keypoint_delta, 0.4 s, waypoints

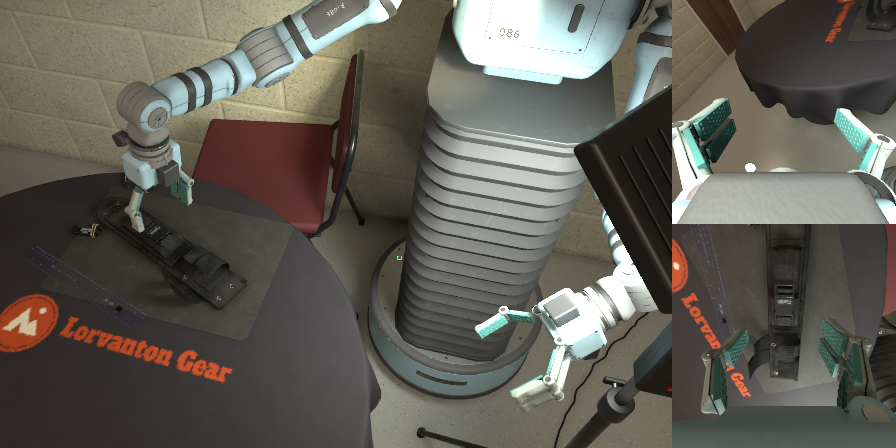R -323 782 678, -13 99 -2, 59 9 80, 89. L 225 765 363, -84 45 -31, -19 28 94, 120. Camera 913, 0 77 63, 100 1 0

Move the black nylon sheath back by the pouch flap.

done
